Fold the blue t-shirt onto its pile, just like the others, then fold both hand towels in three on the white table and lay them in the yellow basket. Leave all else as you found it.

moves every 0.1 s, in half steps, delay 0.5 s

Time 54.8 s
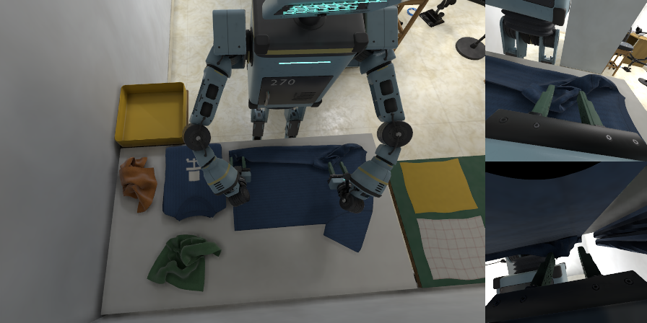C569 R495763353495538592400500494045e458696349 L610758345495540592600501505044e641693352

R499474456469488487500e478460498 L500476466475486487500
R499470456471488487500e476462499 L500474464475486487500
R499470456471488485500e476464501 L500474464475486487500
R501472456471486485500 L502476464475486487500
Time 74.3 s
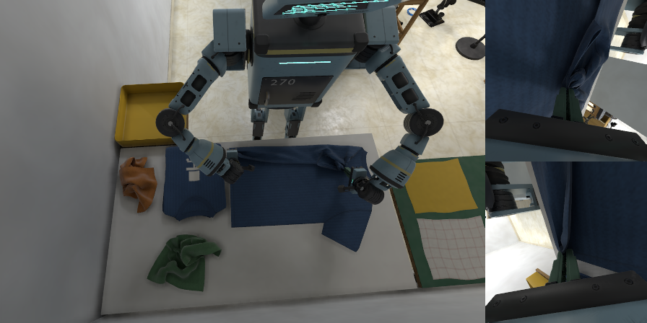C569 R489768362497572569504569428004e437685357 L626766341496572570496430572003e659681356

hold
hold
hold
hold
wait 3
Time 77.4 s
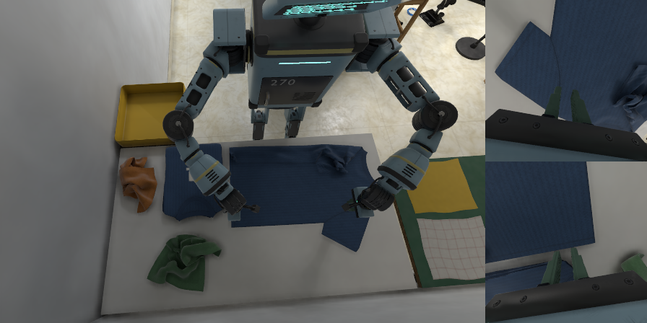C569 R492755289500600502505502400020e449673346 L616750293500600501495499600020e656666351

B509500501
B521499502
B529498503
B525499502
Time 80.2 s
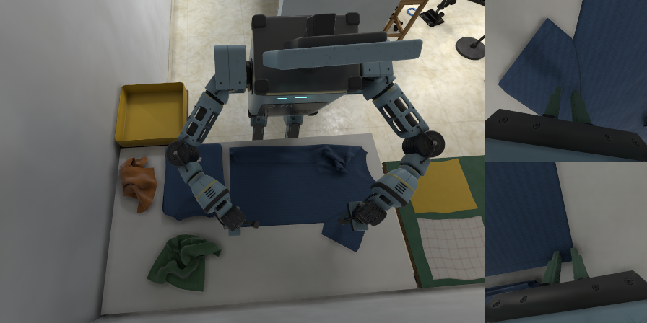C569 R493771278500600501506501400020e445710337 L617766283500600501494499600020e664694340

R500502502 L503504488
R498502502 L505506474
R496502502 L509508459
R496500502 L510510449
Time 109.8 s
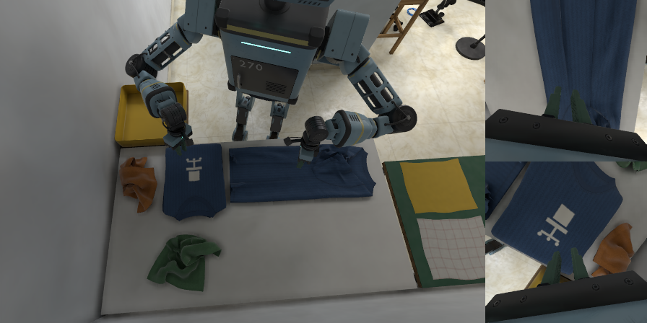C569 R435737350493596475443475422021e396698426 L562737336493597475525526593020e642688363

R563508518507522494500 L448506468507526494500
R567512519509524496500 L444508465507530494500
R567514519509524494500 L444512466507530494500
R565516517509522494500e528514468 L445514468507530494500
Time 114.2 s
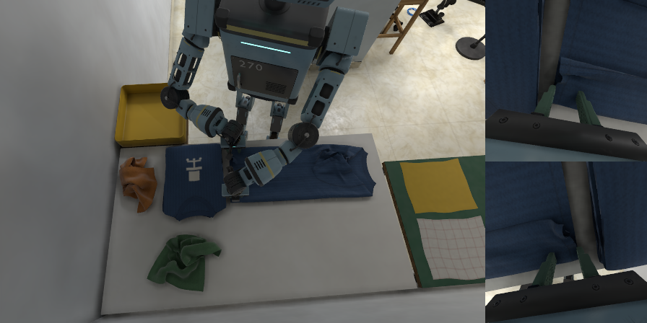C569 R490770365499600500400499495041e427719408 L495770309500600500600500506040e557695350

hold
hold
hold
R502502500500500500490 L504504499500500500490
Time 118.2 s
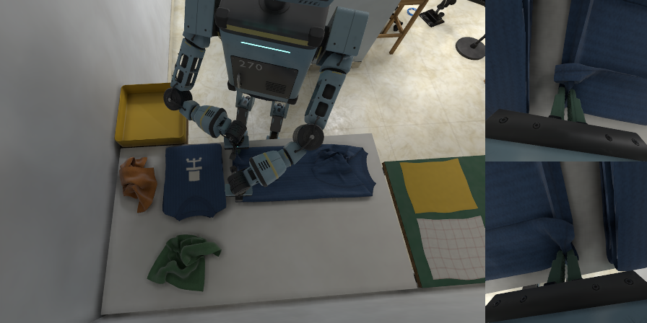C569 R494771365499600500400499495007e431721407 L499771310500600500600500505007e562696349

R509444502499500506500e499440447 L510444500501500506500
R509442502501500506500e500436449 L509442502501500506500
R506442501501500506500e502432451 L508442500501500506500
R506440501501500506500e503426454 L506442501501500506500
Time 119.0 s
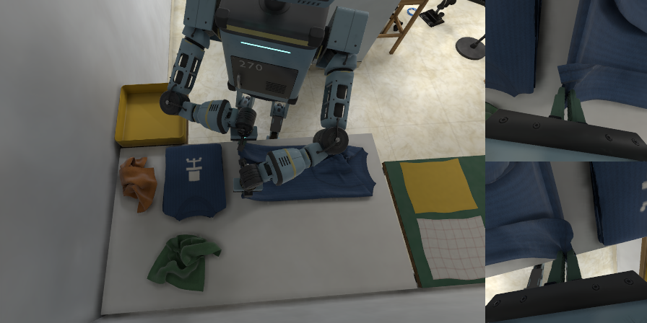C569 R501748365492600499400492495006e433705390 L505748310492600500600508505007e580689341

R502442500501500506500e505412476 L504442499501500506500
R502454502e505424483 L500454500
R500464500500500502500e504438491 L500466500500500502500
R498482500e501468496 L498484500500500502500
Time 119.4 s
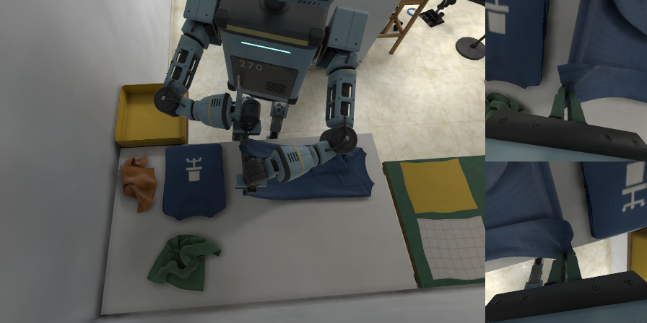C569 R502735365487599500401487495006e434688381 L506735310488599500599512505007e584684340

hold
L500502500
hold
hold
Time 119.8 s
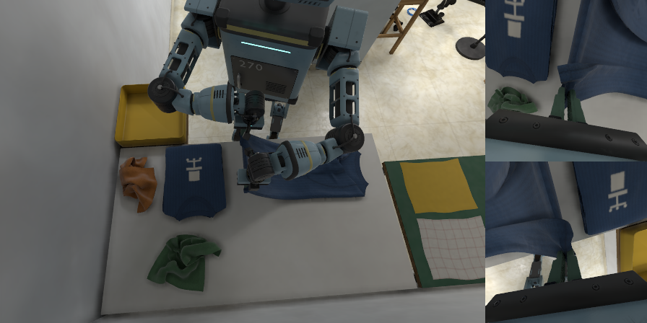C569 R503723365484599499401484495006e435670375 L507723310484599499599516505007e587679338

hold
hold
hold
hold
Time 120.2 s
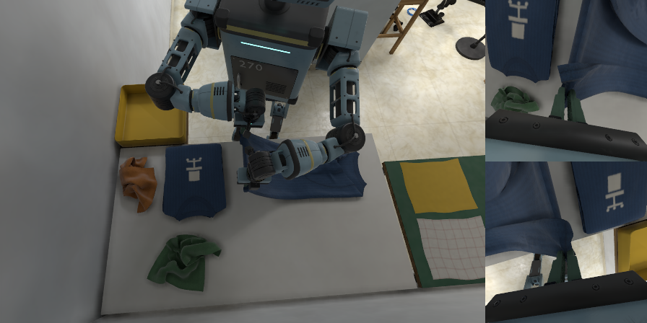C569 R502720365483599500402483495006e435666375 L507721310483599500598517505007e587678338

hold
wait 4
B499503500
B497508500
B496514500
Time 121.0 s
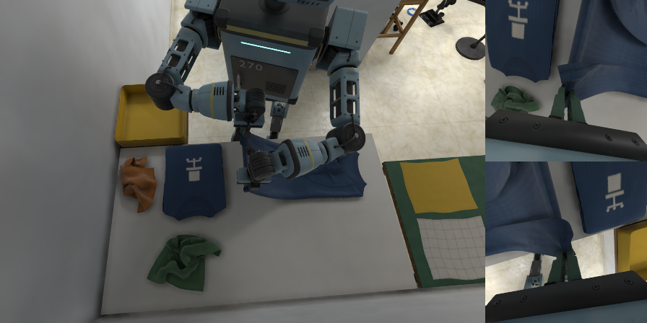C569 R502720365484599500401484495006e435666375 L507721310483599499598517505007e587678338

B494519500
B492523500
B491527500
B490530500
B490533500
B489535500
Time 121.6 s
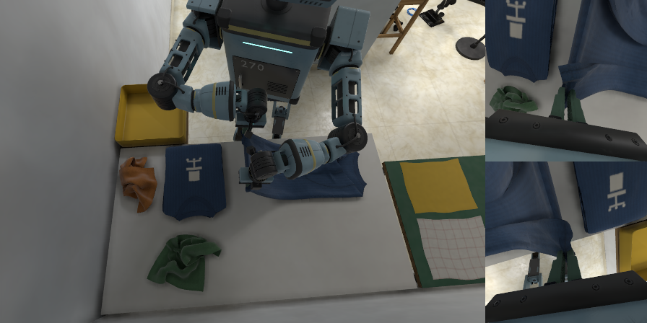C569 R505720366484599500401484495006e438666375 L510721310483599500598517505007e590678338

B488536499
B488537499
B488537500
B489535500
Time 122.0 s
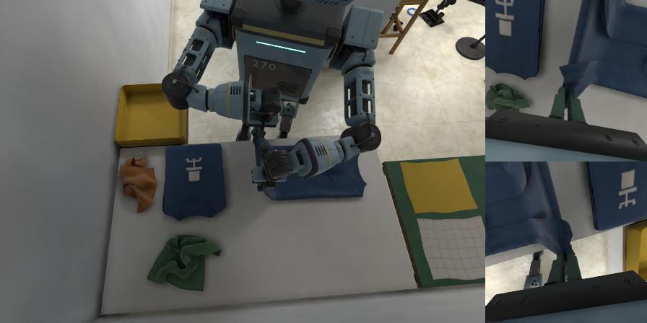C569 R519720366484599500401484495006e454666376 L524721311483599499598517505007e606678339

B489533500
B490531500
B491528500
B492524500
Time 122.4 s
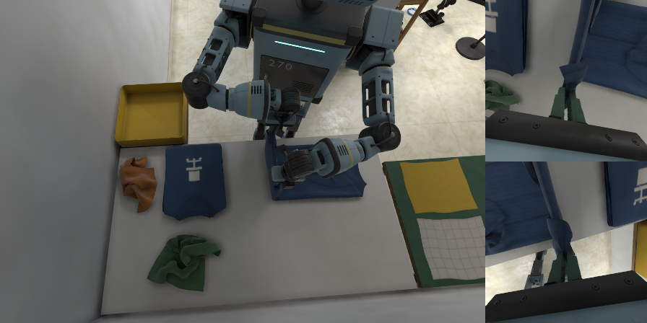C569 R536720367484599500401484495006e470666377 L540721311483599500598517505007e622678340

B494520500
B495515499
B497509499
B499504500
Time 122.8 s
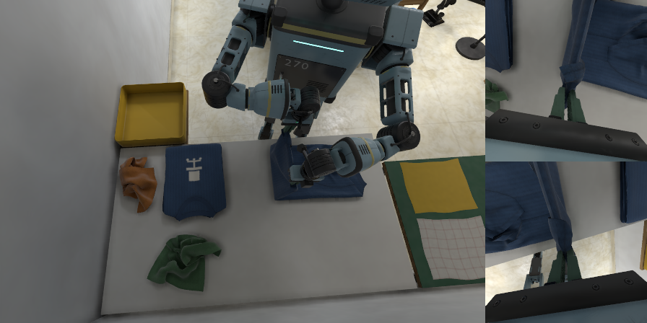C569 R549720368483599500401483495006e481666377 L554721312483599500598517505007e633678340

hold
B500501500
B499502500
B499503500
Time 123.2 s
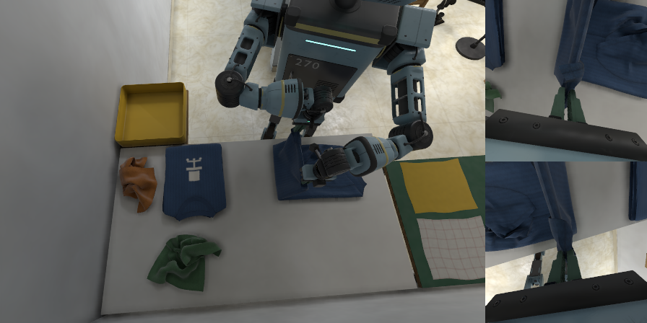C569 R559720368483599500402483495006e492666378 L563721312483599500598517505007e643678341

B498504500
B498505500
B498506500
B498506500
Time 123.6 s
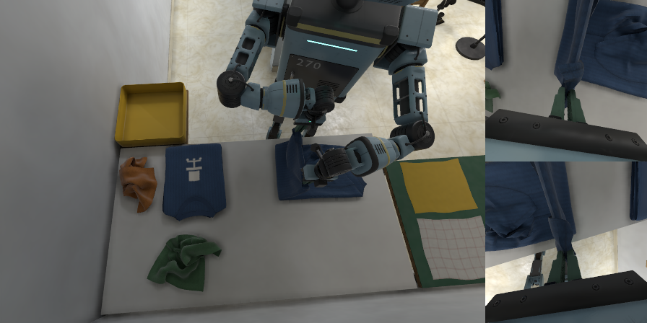C569 R559720368484599500401484495006e492666378 L564721312483599500598517505007e644678340

B498507500
B498508500
B498508500
B497508500
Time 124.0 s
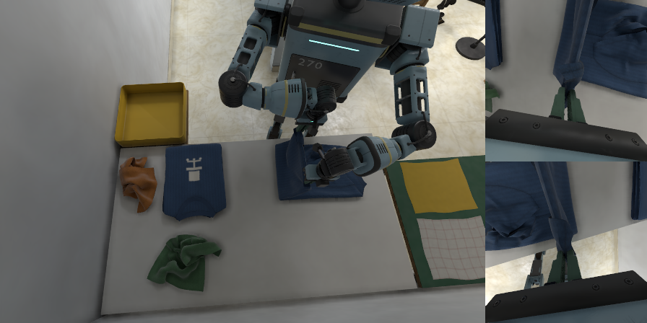C569 R561720368484599500401484495006e494666378 L565721313483599500598517505007e646678341

B497509500
B497510500
B497510500
B497510500
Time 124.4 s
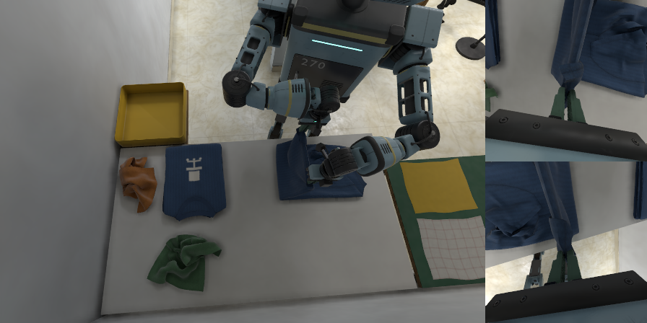C569 R564720368484599500401484495006e497666378 L569721313483599500598517505007e649678341

B496510500
B496510500
B497510500
B497510500
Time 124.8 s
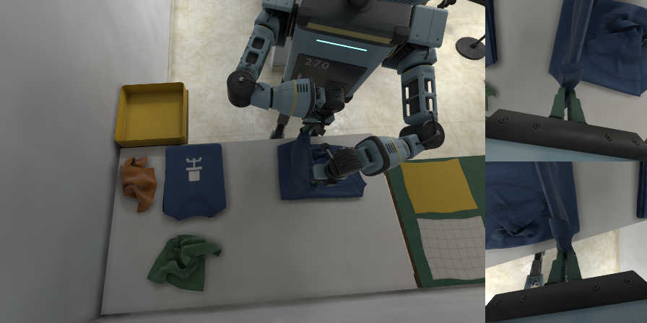C569 R568720369484599500401484495006e501666378 L573721313483599500598517505007e653678341

B497510500
B497510500
B497510500
B497510500
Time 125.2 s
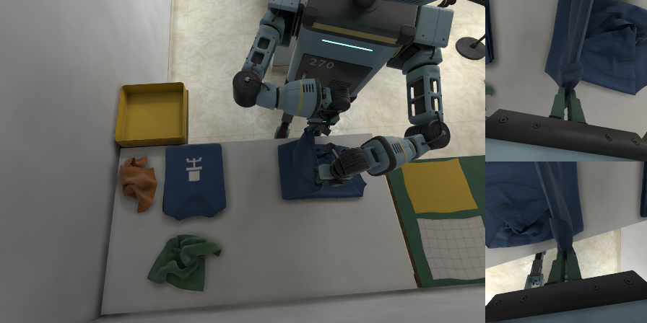C569 R573720369484599500401484495006e505666379 L577721313483599500598517505007e657678341

B497509499
B497508499
B497507500
B498507500
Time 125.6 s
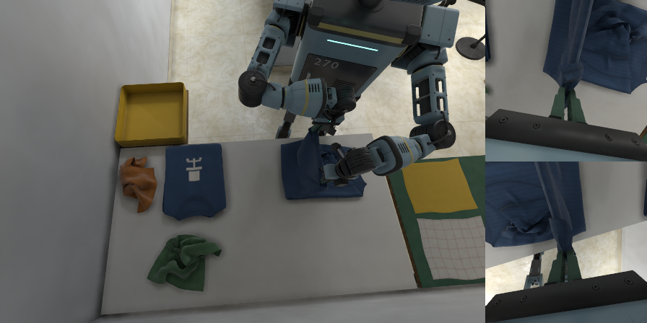C569 R578720369484599500401484495006e511666379 L582721313483599500598517505007e663678341

B498506500
B498506500
B498505500
B499504500
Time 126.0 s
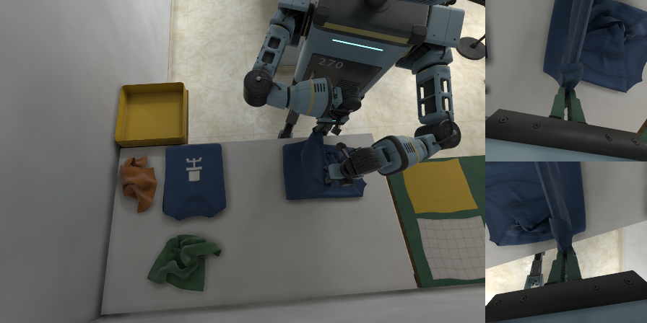C569 R581720369483599500401483495006e514666379 L586721313483599500598517505007e666678341

B499503500
hold
B500501500
hold
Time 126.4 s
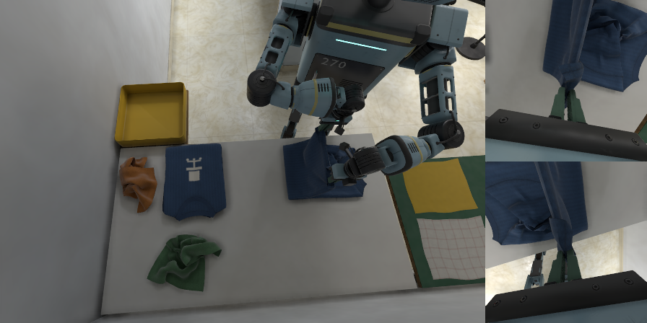C569 R584720369484599500401484495006e517666379 L589721314483599500598517505007e669678342

hold
hold
hold
hold
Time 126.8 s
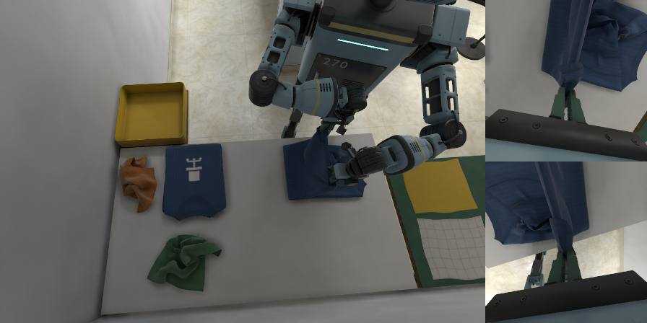C569 R586720370483599500401484495006e518666379 L590721314483599500598517505007e670678342

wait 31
R498500500 L496500501 B500500501
R496500501500502500500 L492500500500502500500 B500500504
R494500501 L490500500 B499500506
R492500502500504500500 L486500501500504500500 B499499508
R490500502500504500500 L482500502 B499499510
R488500502500504500500 L478498502500504500500 B499499512
R486500501500506500500 L476500500500506500500 B499499514
R486500502500506500500 L474500501500508500500 B498499516
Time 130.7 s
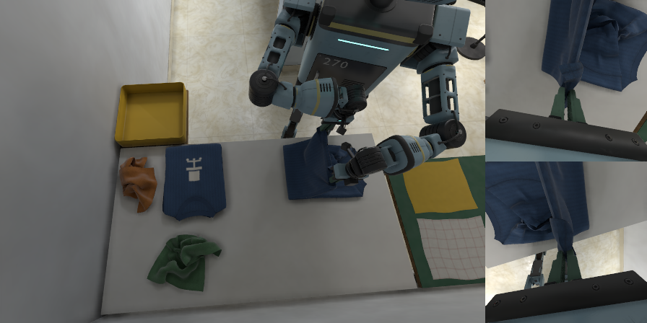C569 R586720369484599500401484495006e518666379 L590721314483599500598517505007e670678342

R484500503500506500500 L470500501498508502500 B498499517
R482500505500508500500 L466498503498508502500 B498499519
R480498503500508500500 L466498503500508500500 B498499520
R478500503500508500500 L464500502500508500500 B498499521
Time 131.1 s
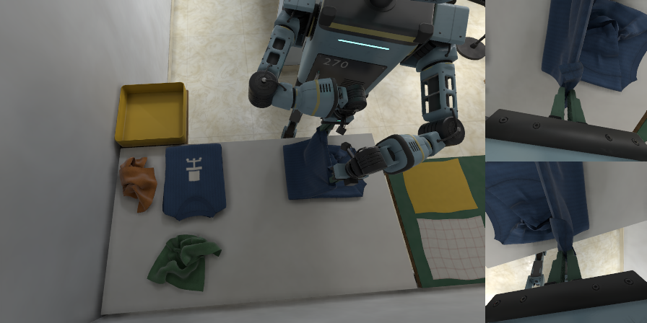C569 R586720369484599500401484495006e518666377 L590721314483599500599517505007e668678345

R478500502500510502500 L462500502500508500500 B498499522
R478500504500510502500 L460500502500508500500 B498499523
R478500504500510500500 L458500503500510500500 B497499524
R476500503500510500500 L458500502500510500500 B497498524
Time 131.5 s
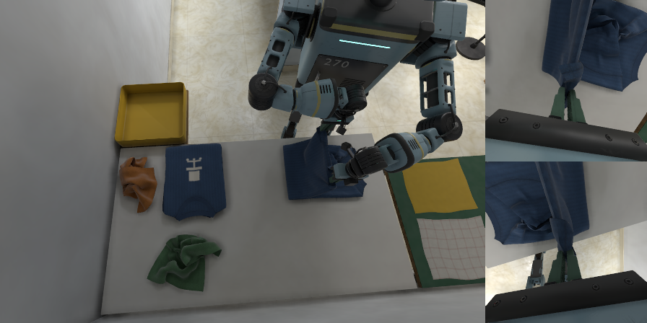C569 R586720370484599500401484495006e518666375 L590721314483598499598517504007e668677348

R476500505500508500500 L458500504498510500500 B498498524
R476500504500508500500 L458498503498510500500 B498498524
R478500502502510500500 L458500502500508500500 B498499524
R478500504502510500500 L460500501500508500500 B497499523
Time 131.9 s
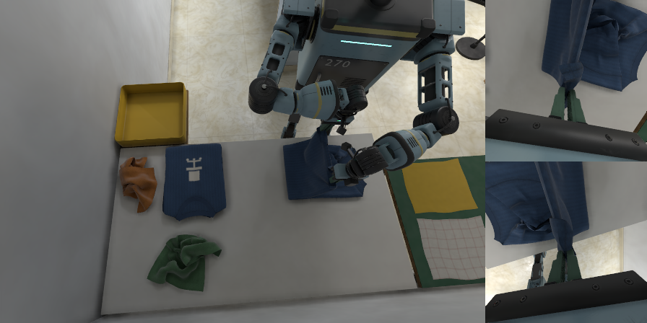C569 R586720369483599500402483496006e518666371 L590721314483599500598517505007e664675355

R480500505500510500500 L462500503500510502500 B497499522
R480500505500508500500 L462500504500508502500 B498499522
R480500503500508500500 L464500501500508500500 B498499521
R482500500500508500500 L468500499500508500500 B498499520
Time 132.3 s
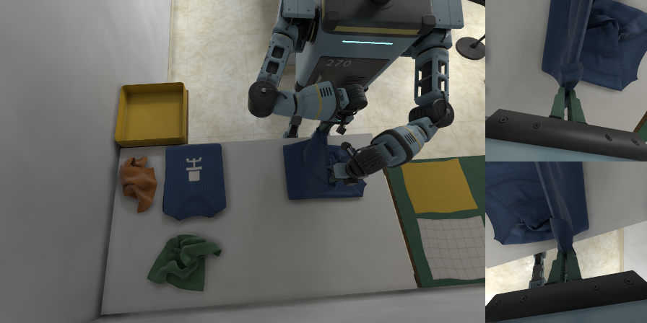C569 R585720369484599500401484495006e518666367 L590721314483599499599517504007e660674360

R484500502500506500500 L470500501498506500500 B498499518
R484498502500506500500 L471498503498506500500 B499499516
R486500502500506500500 L473500503500506500500 B499499515
R488500500500506500500 L478500499500506500500 B499499513
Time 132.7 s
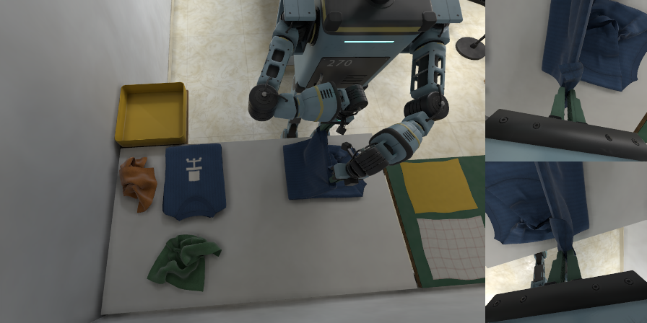C569 R586720370484599500401484495006e518667364 L590721314483599500598517505007e656672366

R490500500500504502500 L482500499500504500500 B498499511
R491498503500504502500 L486498502500504500500 B499499509
R493500503 L489500502 B499500507
L492500499 B500500505
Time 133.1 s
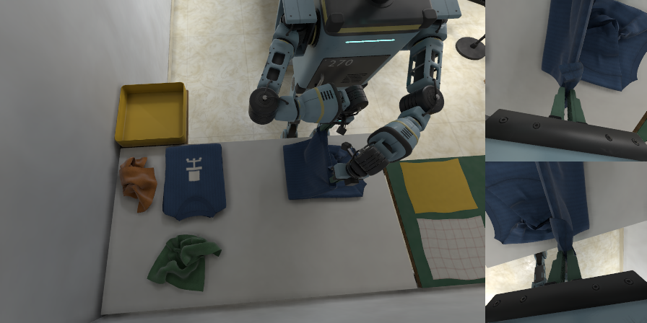C569 R586720370484599500401484495006e518667362 L590721314483599499598517505007e653671369

hold
L498498500
R498500500
hold
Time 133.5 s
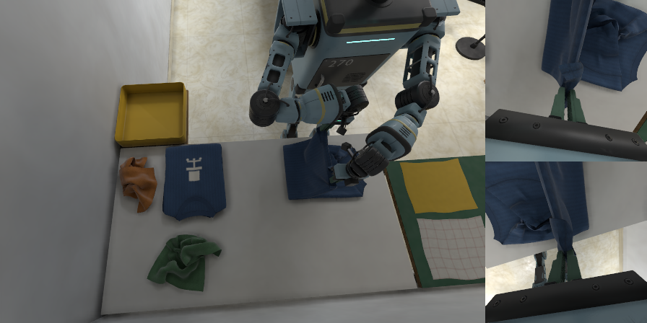C569 R586720370483599500402483495006e519667360 L590721314483599500598517505007e650669373

L500500500
hold
hold
hold
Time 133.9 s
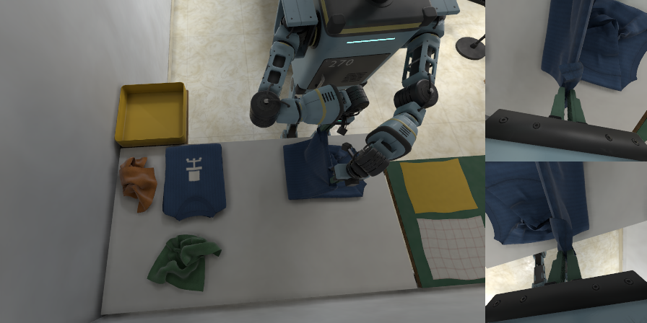C569 R586720369483599500402483495006e519667359 L591721313483599499598517505007e649669373

R512506502500500502500 L512504502500500502500
R524512502499500506500 L524512502499500506500
R540520503500500510500e560488483 L540522501500500510500
R550526503500500510500e575482481 L548526503500500512500
R552530504498500512500 L550528503500500512500
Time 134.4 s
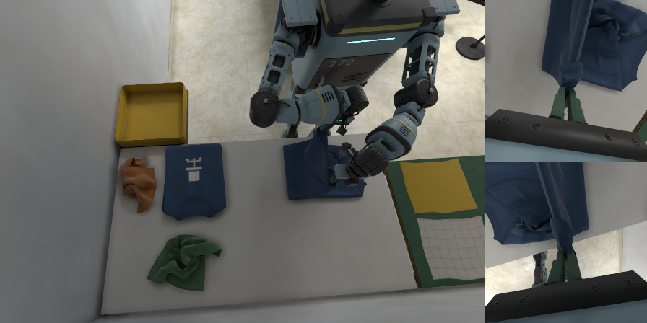C569 R586720369483599500402483495006e519667359 L590721314483599499598517505007e649669373

R548534505498500512500 L548534505500500512500
R546532505498500512500 L544532504500500512500
R546534505500500510500 L544534502500500512500
R544538504500500512500e571512501 L544538502500500512500
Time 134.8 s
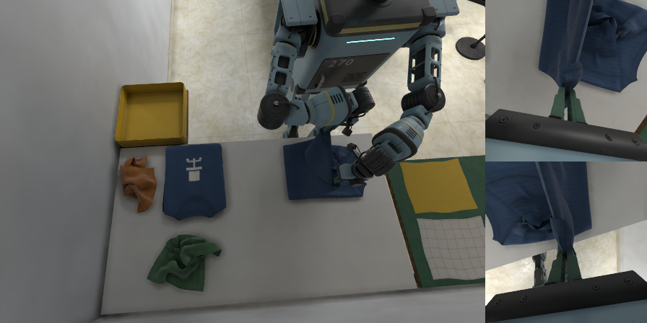C569 R592724370478598500403478495006e526666357 L596724314479598499598521505007e658673372

R542540502500498512500e575494504 L542538502499500514500
R540540501498498512500e572498507 L540540503499500514500
R538540501498500512500e569514513 L538540501499500514500
R536544503499500514500 L536546503499500514500
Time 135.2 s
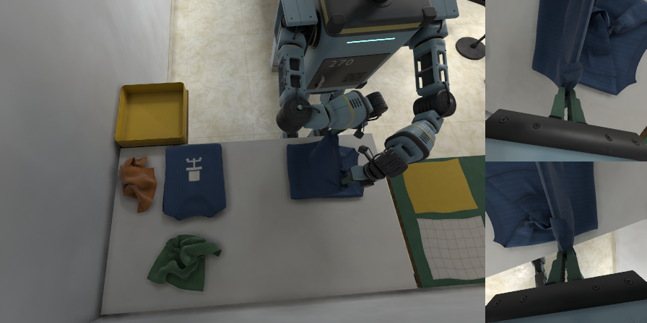C569 R602731371469595499405469495006e543668355 L607731315470595498595530505007e673680372

R536546503499500514500 L535546500499500514500
R534548502499500514500 L534548502499500514500
R532548502500500512500 L532548502499500514500
R524540502498500510490 L524540500500500512500
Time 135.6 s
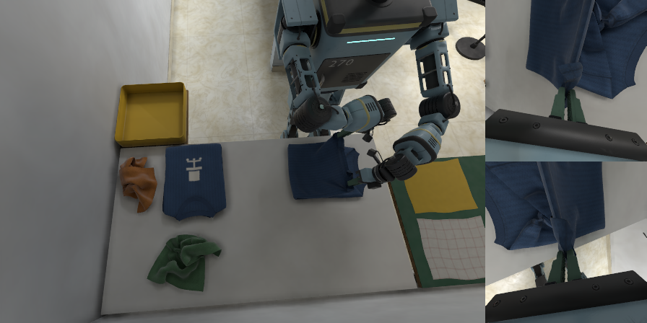C569 R612739371461592498408461495006e559669356 L616739315461592498592539505007e685688376

R516530501499500508500 L516530499499500508500
R508516501 L508516500
L502506500500500502500
R500500500
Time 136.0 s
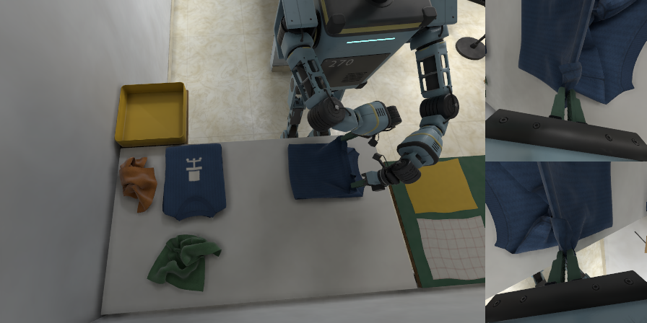C569 R619749371451587498413451495006e573676360 L623749316452587498587549505007e692695380

L500500500
hold
hold
hold
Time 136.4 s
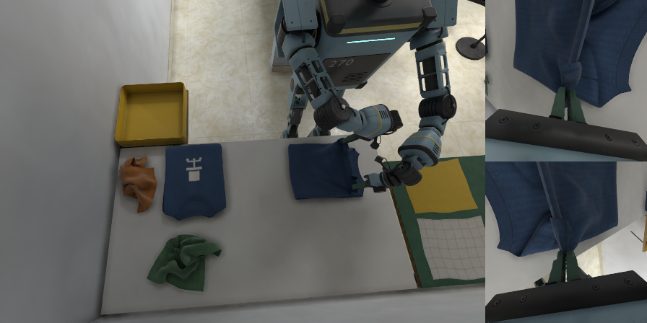C569 R622755372447585497416447496005e580680364 L626755316447585497585553504007e694699383

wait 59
Re493520503
Re489534504
R500504498 L500504500
R502510498500498502500 L504510501500500502500
R507516497499498504500 L506518501499498504500
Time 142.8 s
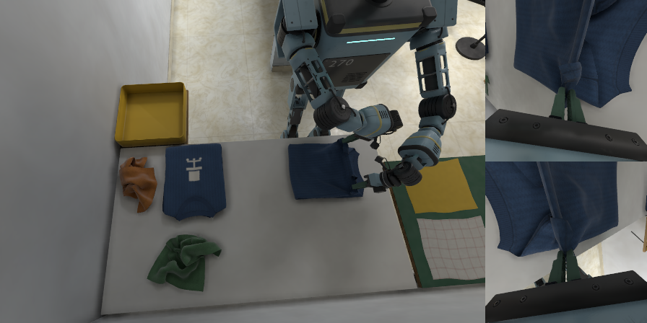C569 R622755372447585497415447496005e580680364 L626755316447585497585553504007e694699383

R509526496499500506500 L510528502501498506500
R509530494499500506500 L510532500501500506500
R511530494499500506500 L510532500499500506500
R509526494499500506500 L508528501499500506500
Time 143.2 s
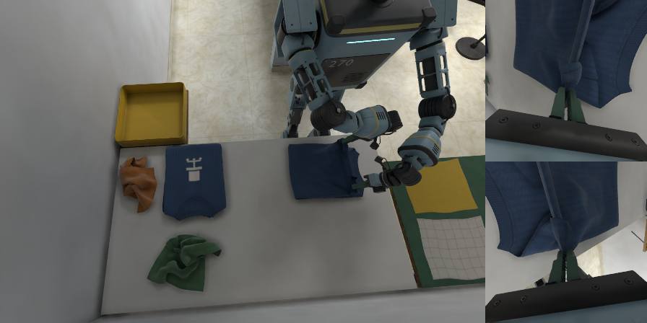C569 R622756371447585497416447495005e579685365 L626756316447585497584553504007e694700384

R507520495 L508522501
R505514497500500502500 L504514501499500504500
hold
hold
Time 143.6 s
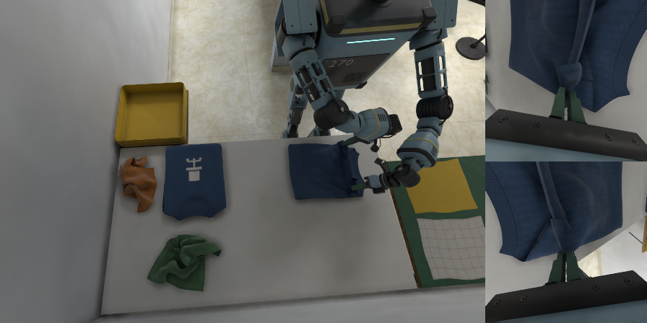C569 R624761370443582497418443496005e583688368 L628761316444583497582556505007e694702385

hold
hold
hold
hold
